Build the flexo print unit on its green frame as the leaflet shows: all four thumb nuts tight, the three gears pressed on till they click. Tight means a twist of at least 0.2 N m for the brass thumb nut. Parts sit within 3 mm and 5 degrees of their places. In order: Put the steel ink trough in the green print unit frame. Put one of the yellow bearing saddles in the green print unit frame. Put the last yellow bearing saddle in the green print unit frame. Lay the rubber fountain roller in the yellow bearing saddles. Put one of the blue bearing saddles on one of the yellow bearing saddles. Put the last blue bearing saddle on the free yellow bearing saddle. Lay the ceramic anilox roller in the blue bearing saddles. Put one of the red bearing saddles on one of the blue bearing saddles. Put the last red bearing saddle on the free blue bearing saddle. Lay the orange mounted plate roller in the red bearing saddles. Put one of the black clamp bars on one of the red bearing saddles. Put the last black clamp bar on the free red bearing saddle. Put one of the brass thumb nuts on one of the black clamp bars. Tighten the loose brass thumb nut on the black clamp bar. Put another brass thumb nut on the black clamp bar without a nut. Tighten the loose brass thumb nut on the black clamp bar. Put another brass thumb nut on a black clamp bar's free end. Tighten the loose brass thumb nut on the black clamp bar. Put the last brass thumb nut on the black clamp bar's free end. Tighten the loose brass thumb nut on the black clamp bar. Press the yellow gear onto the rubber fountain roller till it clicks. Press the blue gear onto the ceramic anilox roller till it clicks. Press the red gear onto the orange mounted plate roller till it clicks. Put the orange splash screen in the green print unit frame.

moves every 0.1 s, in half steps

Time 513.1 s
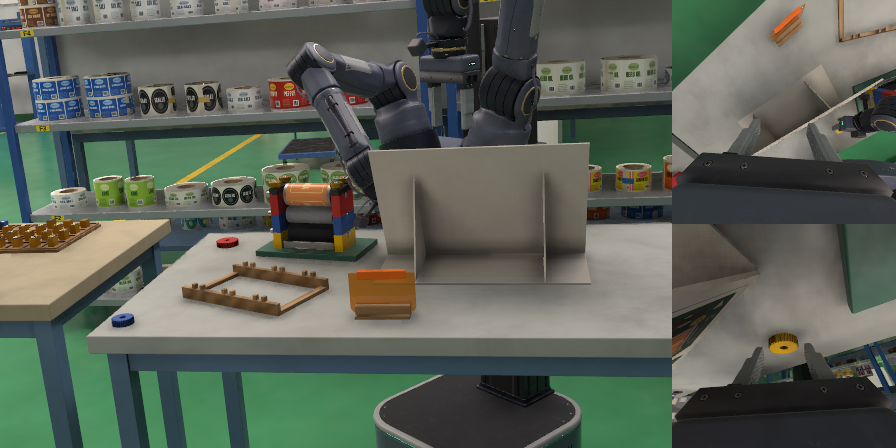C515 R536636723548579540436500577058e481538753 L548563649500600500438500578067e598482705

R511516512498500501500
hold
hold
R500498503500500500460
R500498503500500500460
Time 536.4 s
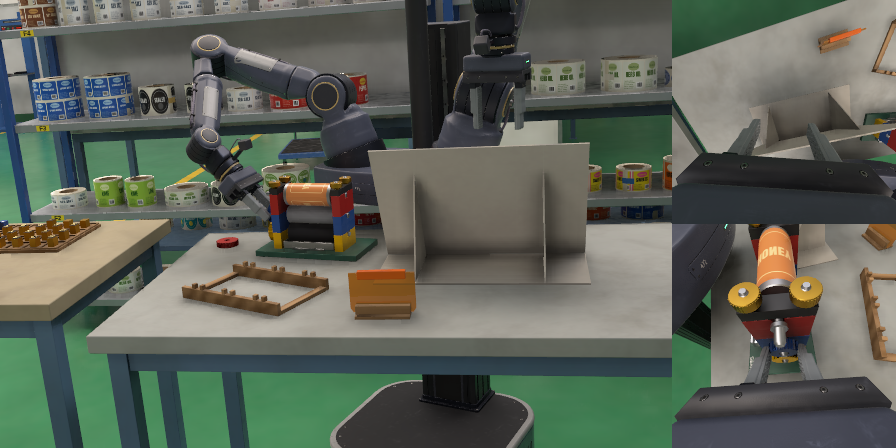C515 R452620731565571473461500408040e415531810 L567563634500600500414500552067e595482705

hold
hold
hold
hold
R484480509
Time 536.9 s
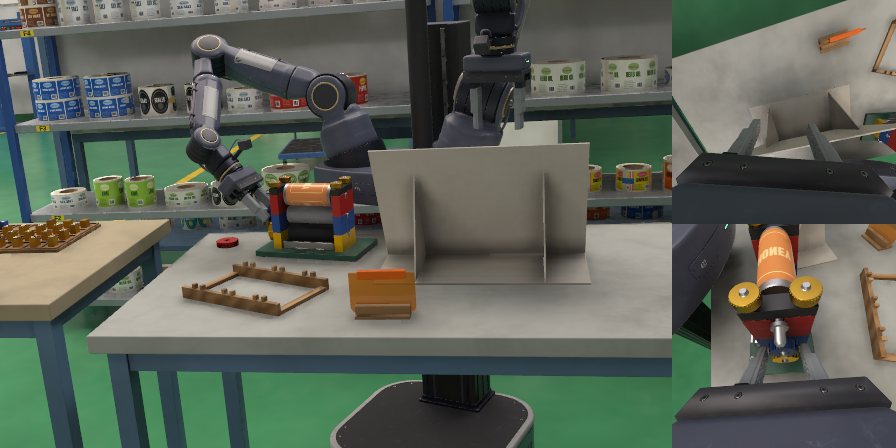C515 R452619731565571473461500408046e415531810 L567563634500600500414500552067e595482705

R468466513500502503520
R462476512504514512500
R469498508511526522500
R471512504518534529500
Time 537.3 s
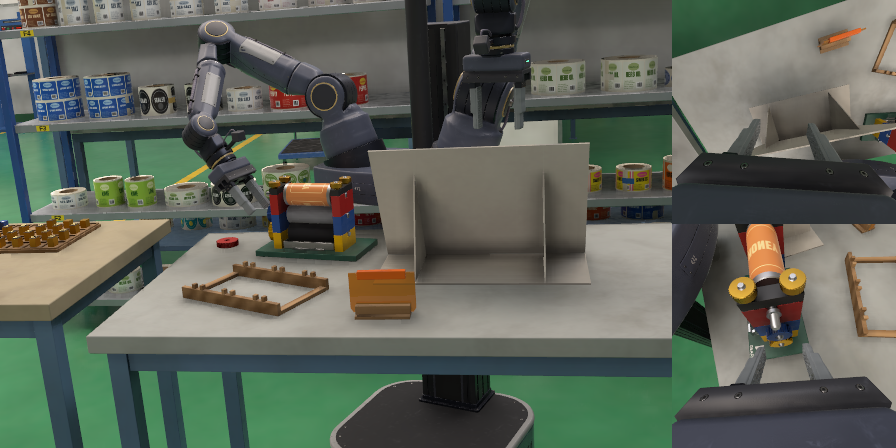C515 R444616734553579469449500414060e419522813 L567563634500600500414500552067e595482705

R468518503523540532500
R467520506526544533500
R466520507529546533500
R467518509531544529500
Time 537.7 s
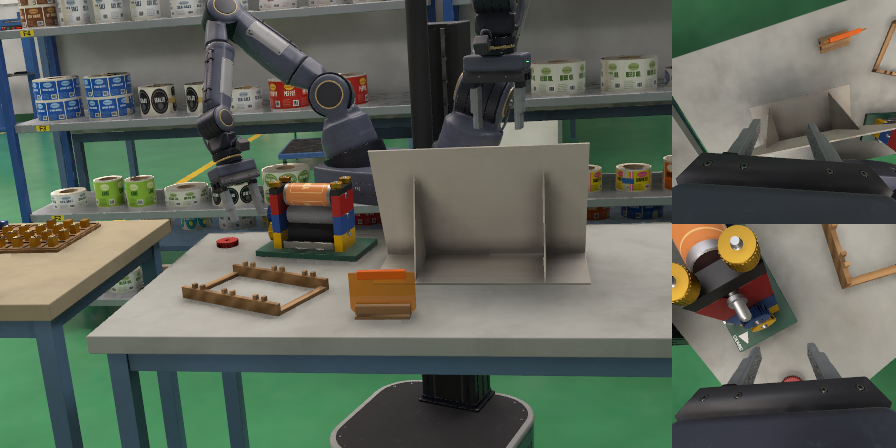C515 R437621735523594475424501435066e426506801 L567563634500600500414500552067e595482705

R467516512534544527500
R468514513536544523500
R469514512538546522500
R471514514540546518500
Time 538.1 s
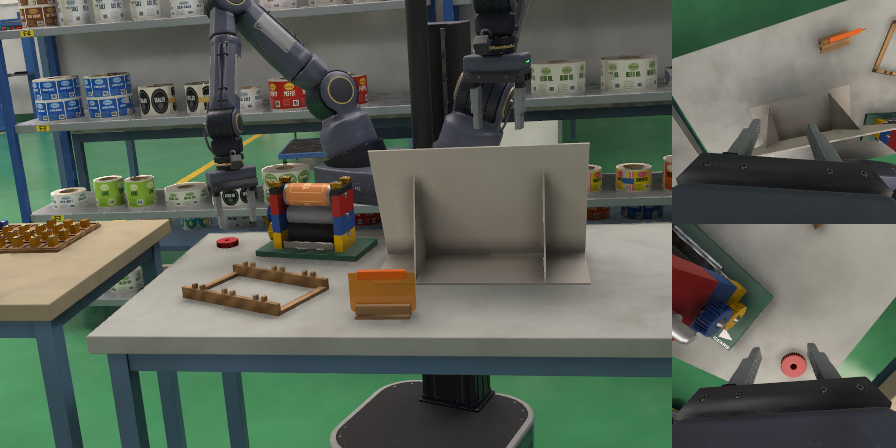C515 R430625737502600497407500463066e433498779 L567563634500600500414500552067e595482705

R472514515542544514500
R473514517543546511500
R477512516543546509500e487536433
R482512516544544503500
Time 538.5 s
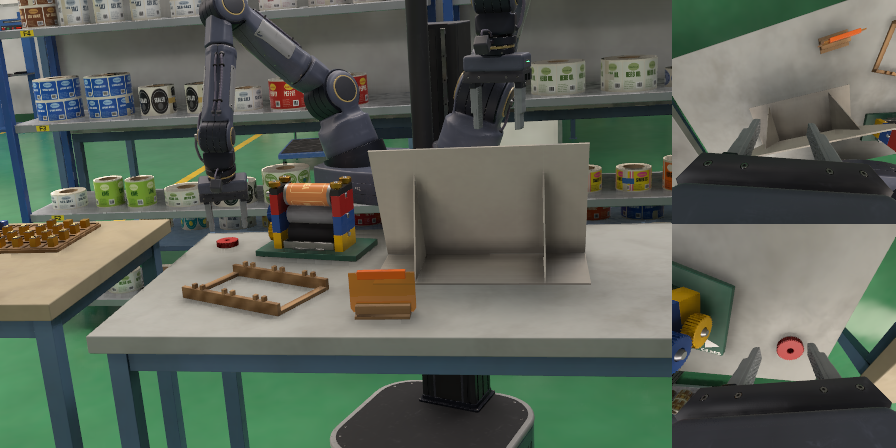C515 R424627740499596529400500497066e433502764 L567563634500600500414500552067e595482705

R482512516543544499500
R483510514541544495500
R485508513541544492500
R487508512537540490500
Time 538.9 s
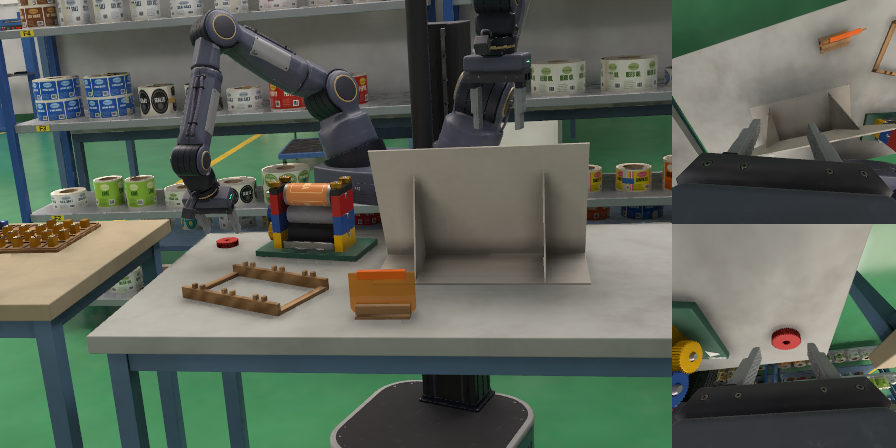C515 R420630742517582555404500529066e428515752 L567563634500600500414500552067e595482705

R490508510532534489500
R493506507525526490500
R496502505515516494500
R498500504508508497500
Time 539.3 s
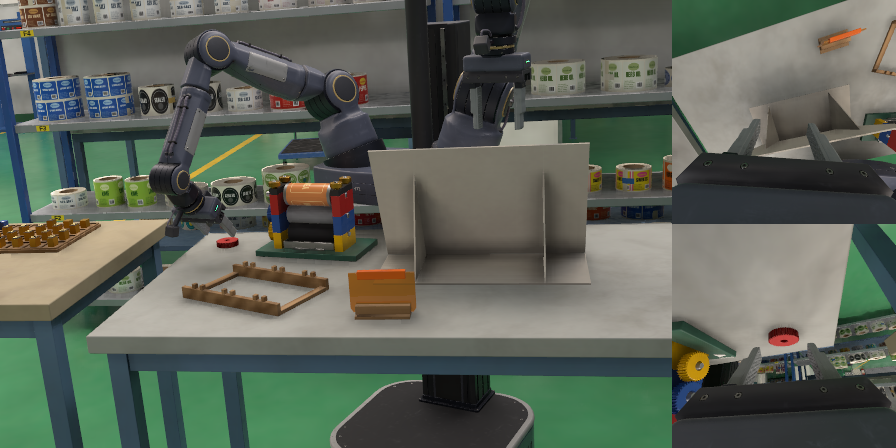C515 R419631744532571563411500545066e424526747 L567563634500600500414500552067e595482705

hold
hold
hold
hold
R509516516500500500496
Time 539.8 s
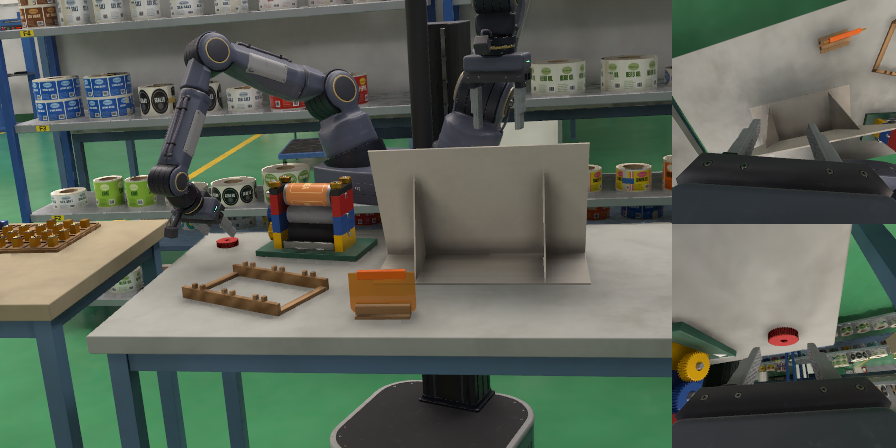C515 R419631744532571563411500546066e424527747 L567563634500600500414500552067e595482705

R517532530
R518534532
R514528527498500501506
R509514516
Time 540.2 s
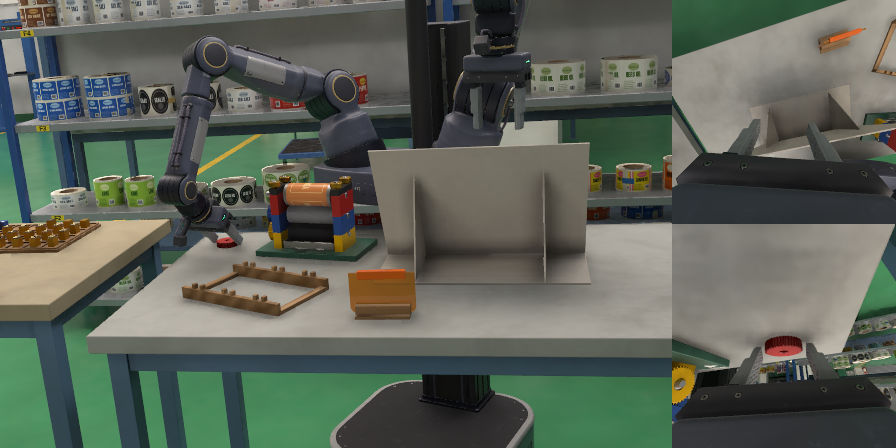C515 R422638750532571563411500546062e422529748 L567563634500600500414500552067e595482705

hold
hold
R501500502500500500460
R501500502500500500460
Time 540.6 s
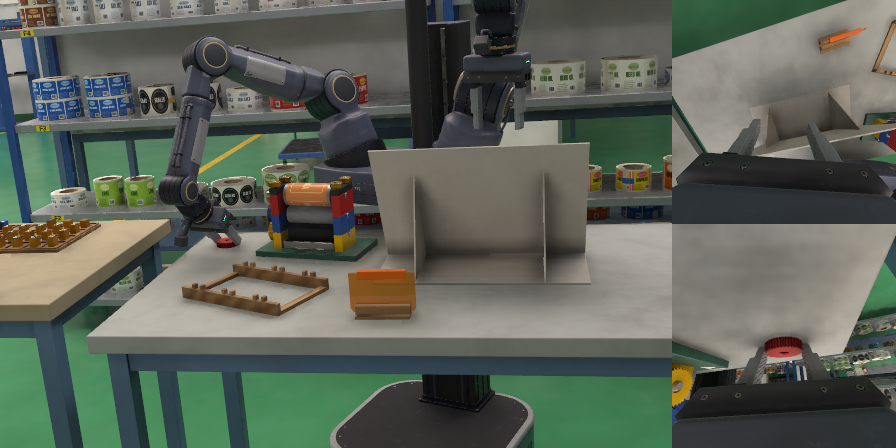C515 R422638750532571563411500546049e422529748 L567563634500600500414500552067e595482705

R501500502500500500460
R501500502500500500490
R501500502500500500490
R501500502500500500490
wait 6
R502474499494494502500
R503452498487486507500
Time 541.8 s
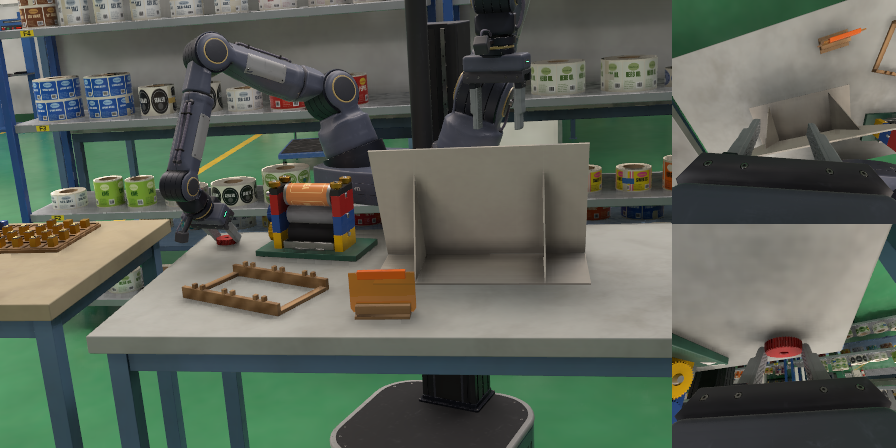C515 R422635750530573561410500543049e423527749 L567563634500600500414500552067e595482705

R507452493475472510500
R509462489464460511500
R512468486458456510500
R513468483457456509500
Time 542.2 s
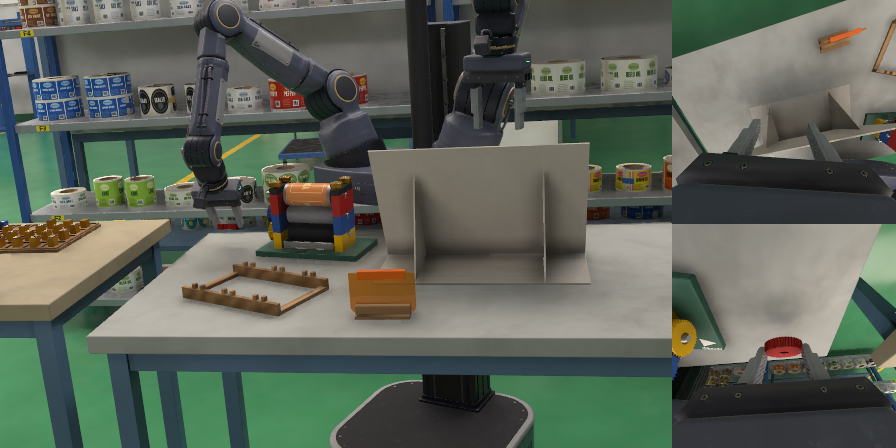C515 R424627747507589545401500515049e430509757 L567563634500600500414500552067e595482705

R514468482456454504500
R516466481456454500500
R519466482455454495500
R520464483455454493500
